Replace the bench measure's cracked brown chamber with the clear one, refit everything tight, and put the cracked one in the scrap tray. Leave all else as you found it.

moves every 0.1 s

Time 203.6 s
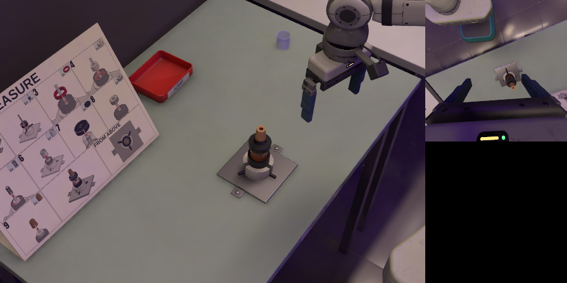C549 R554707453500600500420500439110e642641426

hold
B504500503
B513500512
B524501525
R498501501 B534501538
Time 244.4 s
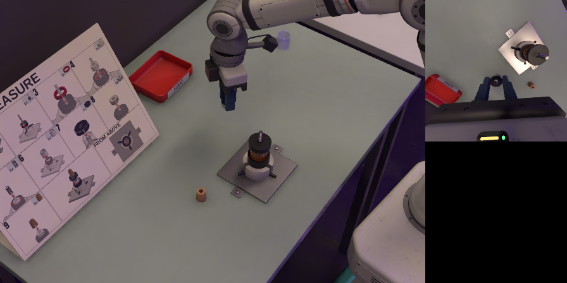C549 R506745489501600499525499403027e586650460

R495552507501525501500
R499551501501525501500
R500546500500523501500
R500534500500517500500
R501522499500510500500
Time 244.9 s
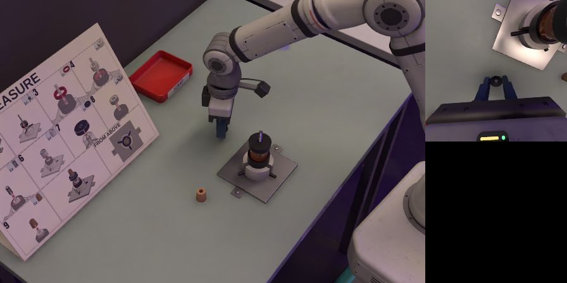C549 R504769491500600500483500401027e574656464

R501512499
R501508500
R501504500500500500500
hold
hold
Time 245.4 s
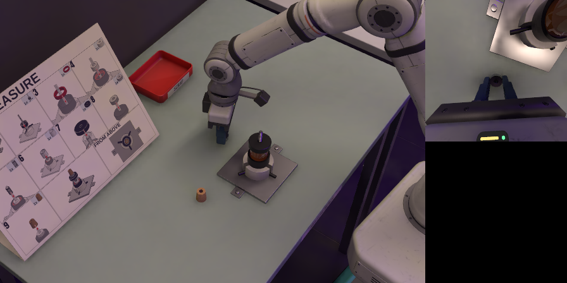C549 R504773490500600500480500402027e573657465

R500500500500500500510
hold
hold
hold
R500495500
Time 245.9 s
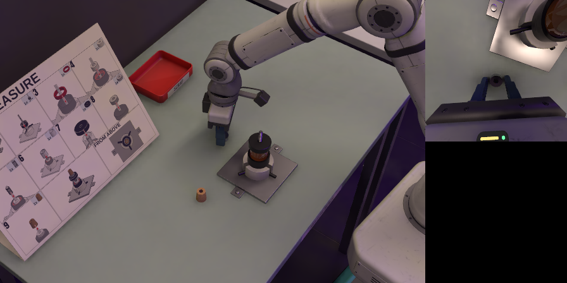C549 R504773490500600500479500402037e573658465

R500485500
R500472500
R500459500
R500451499
R502447497
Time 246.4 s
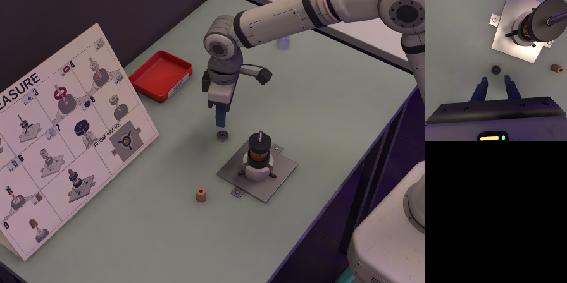C549 R504754490500600500479500402037e580653462

R506449491
R513453483
R521463473500500500527
R527476464
R530487461
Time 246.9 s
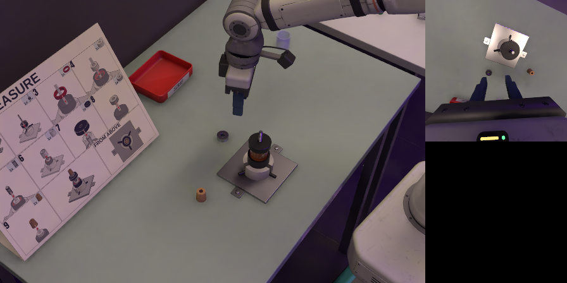C549 R515735477499600500479500402044e597645454

R529494462
R524504470
R515516481
R507526491499500499500
R502532497
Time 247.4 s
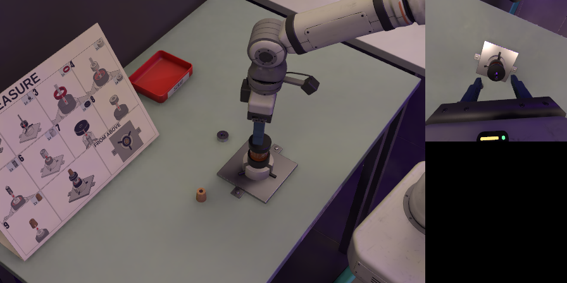C549 R524742466500600500479500402064e606643449

R501530499
R500524500
R500515500
R500507500
hold
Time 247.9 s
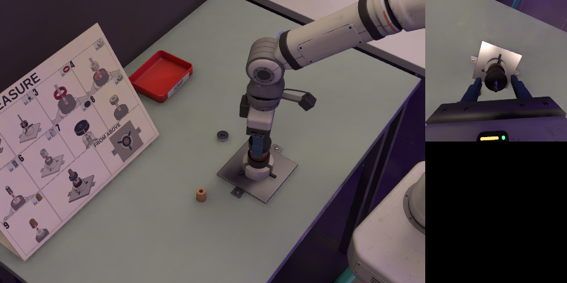C549 R524751466500600500479500402064e601644450

hold
R500499500500500500476
hold
hold
hold
hold
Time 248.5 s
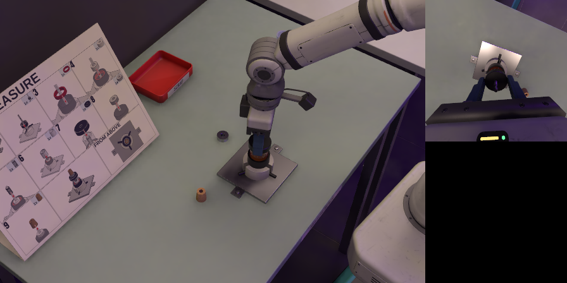C549 R524751466500600500479500402048e601644450

hold
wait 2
R500490500
R500479500
R500470500
R499466499
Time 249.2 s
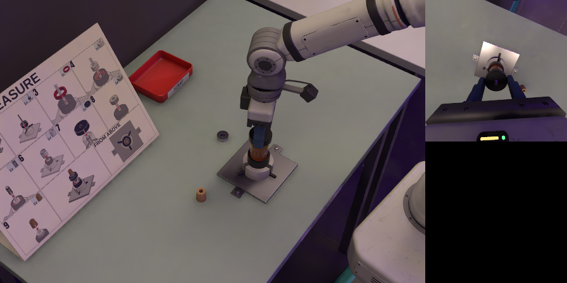C549 R524743466500600500479500402048e605643449

R496469493
R491475485
R482488472
R475499462
R472508456
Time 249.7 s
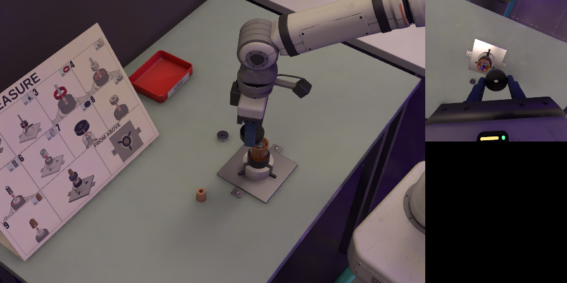C549 R517733455500600500479500402048e604643447

R472514455
R476526461
R481539469
R489549481
R495553491
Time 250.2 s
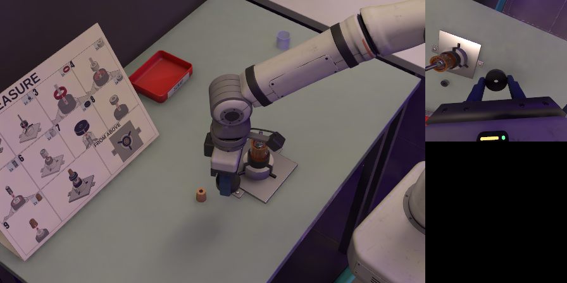C549 R507749436500600500480500402048e588648443

R499552498
R500548500
R500536500
R500523500
R501513500
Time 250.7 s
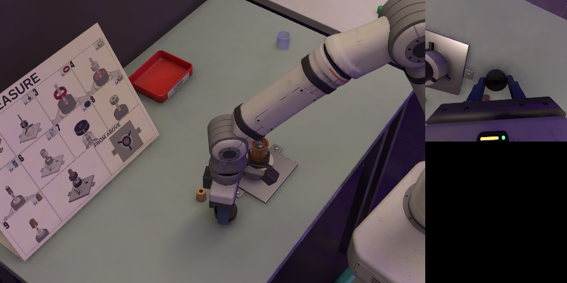C549 R506771436500600500479500402048e577653442

R501509500
hold
hold
R500500500500500500510
hold
hold
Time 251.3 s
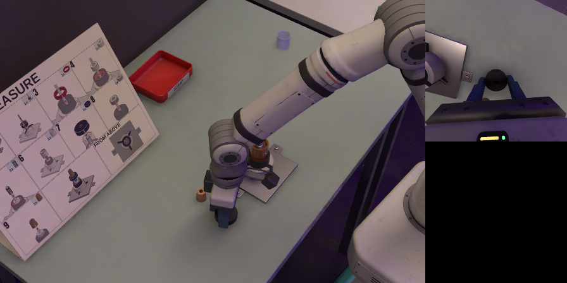C549 R506773436500600500479500402050e576654442

hold
R500499501
R500491501
R500479500
R500465499
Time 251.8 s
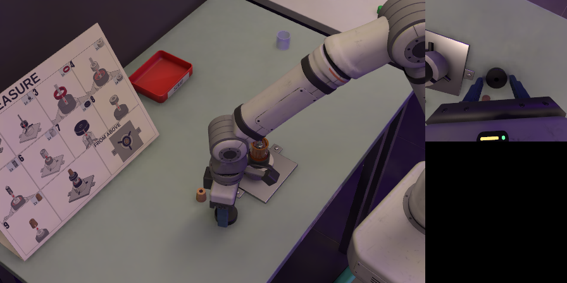C549 R506769436500600500479500402058e578652442

R500456500
R501450502
R503448505
R508451513
R514458523500500500497
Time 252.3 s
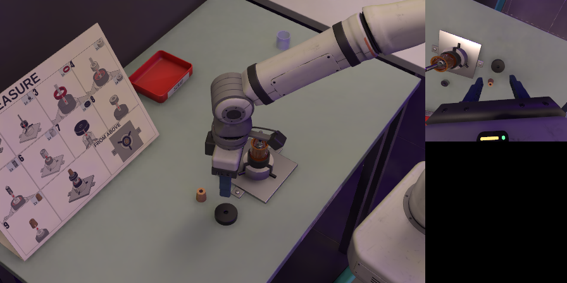C549 R508744439500600500479500402058e592646444

R520469533
R525481540
R527490543
R527496542501500499500
R522504534
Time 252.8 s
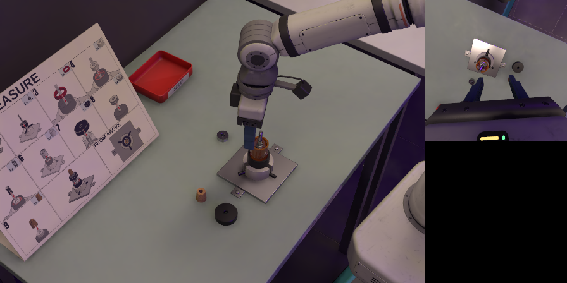C549 R520734459499600499479499402055e606643448

R515513525
R508523514
R503530505
R500532500
R500531500
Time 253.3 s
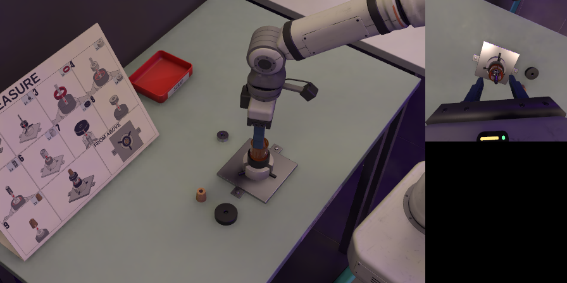C549 R524746466500600500480500402055e604643450

R501527500
R500520500
R500511500
hold
hold
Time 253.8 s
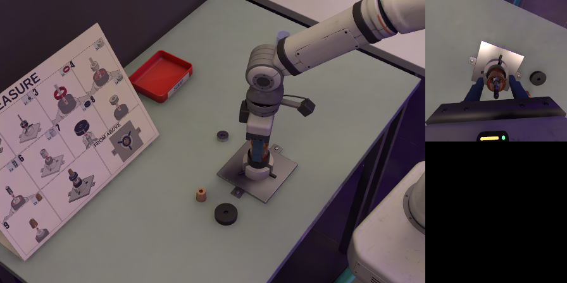C549 R524755466500600500480500402055e599644451

R500499500500500500478
R500500500
hold
hold
hold
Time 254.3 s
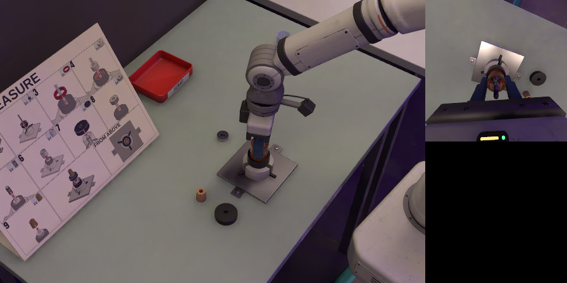C549 R524755466500600500480500402037e599644451

hold
hold
R500500500500500500494
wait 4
R500490500
R500480500
R500471500
R500467500
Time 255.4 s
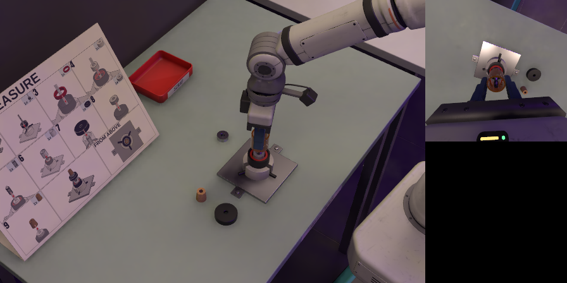C549 R524746466500600500480500402037e603643450

R500465500
R500466500
R499468505
R498473512
R496484526
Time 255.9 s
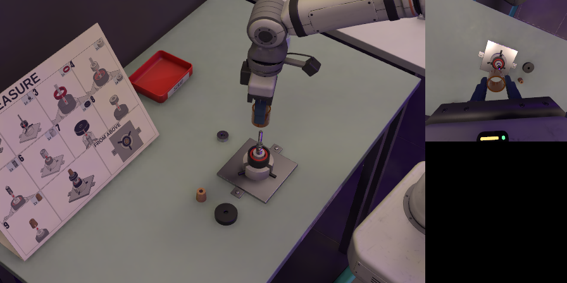C549 R524729470500600500480500402037e609642449

R495495538
R494502548
R493505552
R493511551
R493519548
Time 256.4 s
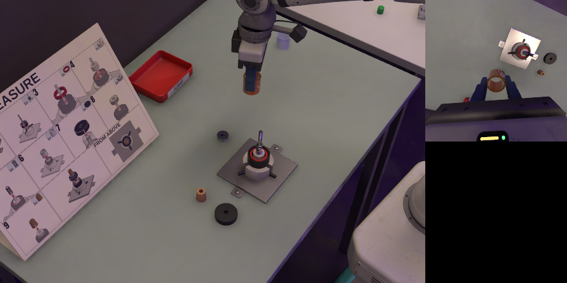C549 R519732495500600499479499402037e600645456

R495531539
R497542528
R498549515
R499552506
R500549501
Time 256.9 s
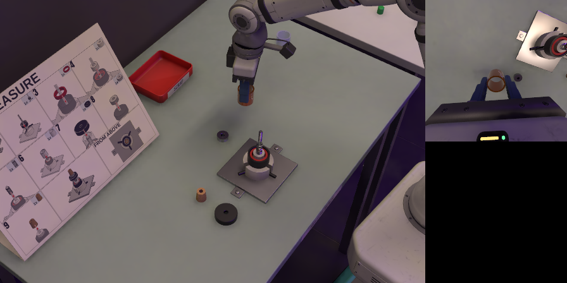C549 R518756506500600500480500402037e588650466

R501542500
R501530499
R500520499
R500512500
R500508500
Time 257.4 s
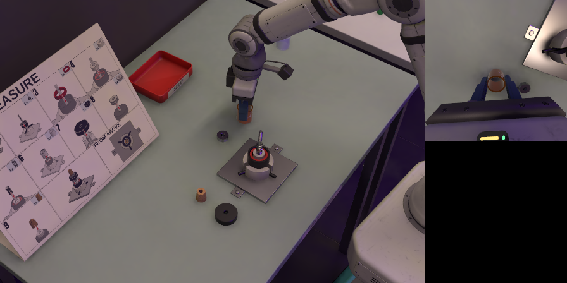C549 R518769506500600500480500402037e582654470

hold
hold
R500500500
hold
R500500500500500500510
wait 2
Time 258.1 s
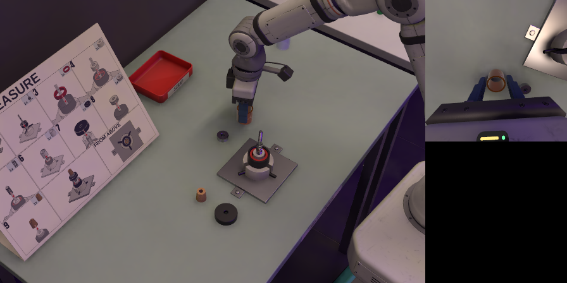C549 R518769506500600500480500402047e581654470

hold
R500498500
R500489500
R500478500
R501467502
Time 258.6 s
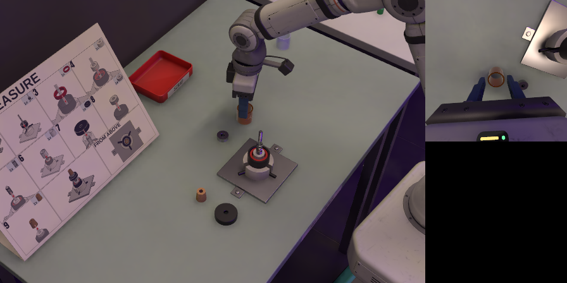C549 R518763506500600500480500402047e583653469

R503462507
R508472519
R514486532500500500508
R518496544
R521500551
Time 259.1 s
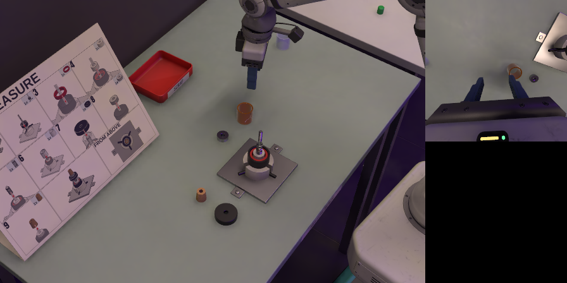C549 R524753521500600500480500402055e589651471

R523502553
R523503553
R522502553
R522502552
R522502552
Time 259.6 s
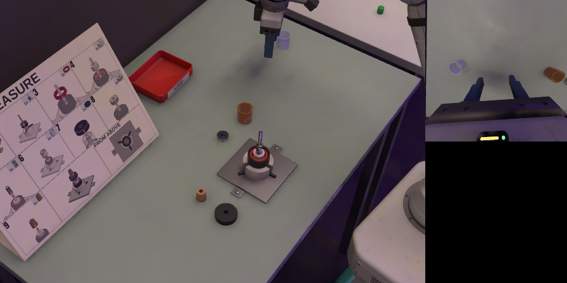C549 R535754550500600500480499402055e590656485

R522502552
R521503548
R518504542
R511508527
R505512514
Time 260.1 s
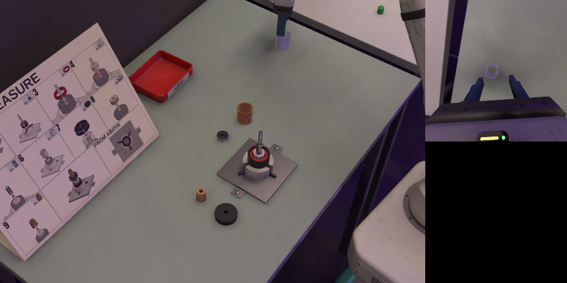C549 R543757571500600499480499402055e590663498

R502509504
R501503501
hold
hold
R502506501
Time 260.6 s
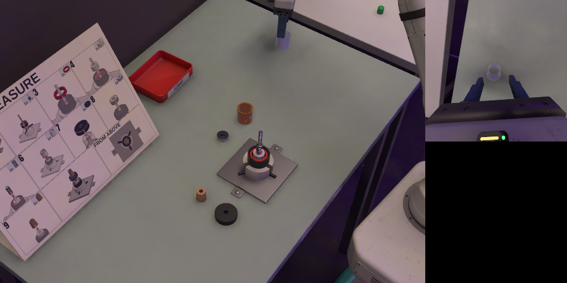C549 R544759572500600500480500402055e590664500

R504513503
R504518503
R502520502
R501517500
R500513500
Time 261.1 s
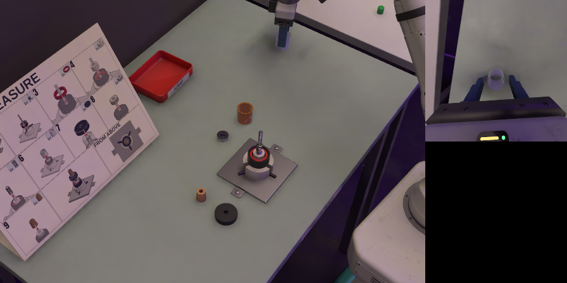C549 R545768573500600500480500402055e589667503

R500507500
R500503500
hold
R500500499500500500478
hold
R500499500
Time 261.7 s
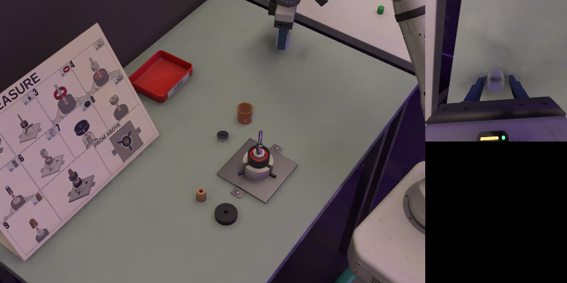C549 R545770573500600500480500402051e588668503

hold
hold
hold
hold
R500500500500500500494
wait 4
R500490500
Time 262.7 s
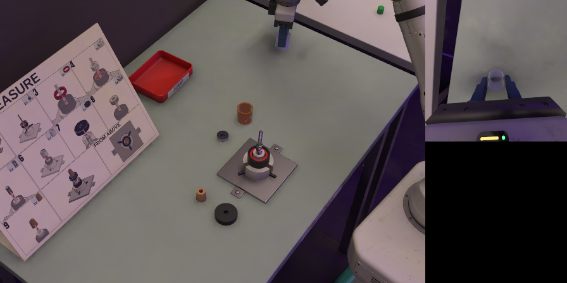C549 R545769573500600500480500402037e588668503

R500478499
R499464495
R498457489
R495460475
R492468462
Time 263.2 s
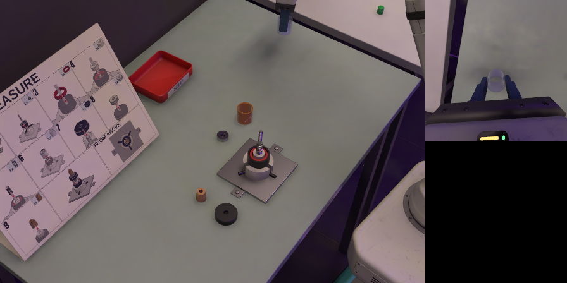C549 R543751565500600500480500402037e592660495

R489477453
R488483449
R488487448
R489487448
R489487448
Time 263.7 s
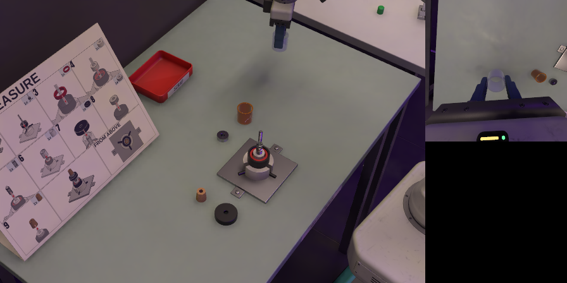C549 R538742538500600501480501402037e596650476

R488487447
R488487447
R488487448
R488487448
R488487448
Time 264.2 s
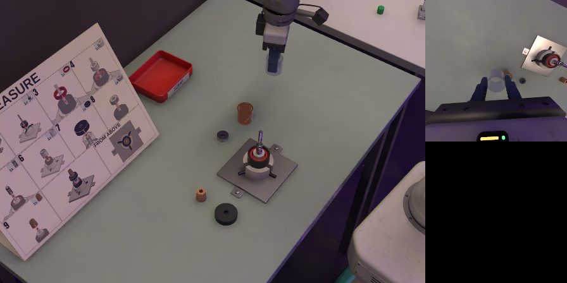C549 R533735509500600501480501402037e603644461

R488487448
R488487448
R488489447
R488492447
R488495448
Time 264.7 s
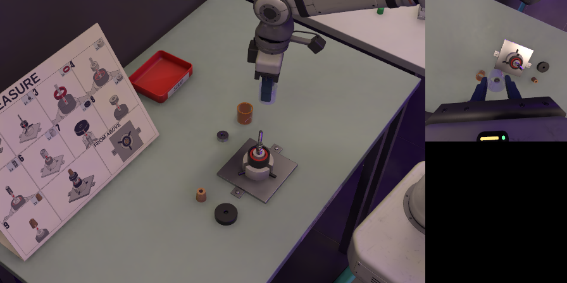C549 R527730481500600501480501402037e609642451

R488498451
R491506461
R494515473
R496524486
R498530495
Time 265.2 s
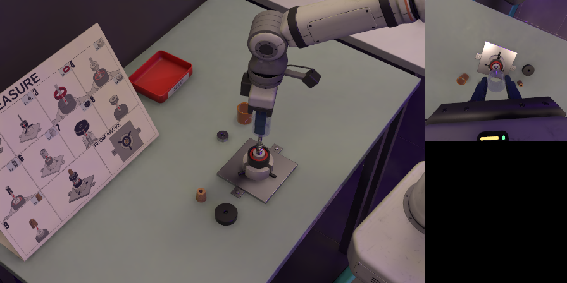C549 R524737466500600500480500402037e608642449

R500533500
R500532501
R500527500
R500521500
R500511500
